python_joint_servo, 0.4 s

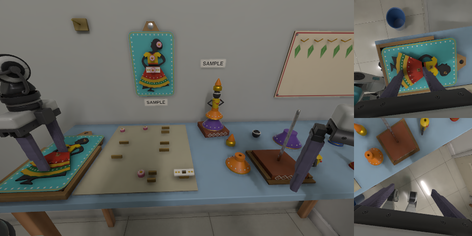R joints 118 26 -92 90 -64 100 -114, 440 -95 95, 0 0 -100, 0 -100 0, 128. L joints 55 133 -51 113 -64 90 117, 190 555 39, 2 0 -100, 79 62 1, 66. Torso joints 118. Base. Head 36 26. Camera 144 54 334, 73 53 -44, 59 -81 0
right.servo_j([2.064, 0.446, -1.610, 1.570, -1.123, 1.741, -1.986])
right.gripper.move(0.128)
left.servo_j([0.954, 2.316, -0.886, 1.974, -1.118, 1.573, 2.039])
left.gripper.move(0.066)
torso.move(0.118)
base.move(0.000, 0.000, 0.000)
head.move(0.627, 0.453)

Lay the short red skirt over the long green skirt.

left.servo_j([0.956, 2.315, -0.898, 1.980, -1.123, 1.563, 2.040])
left.gripper.move(0.065)
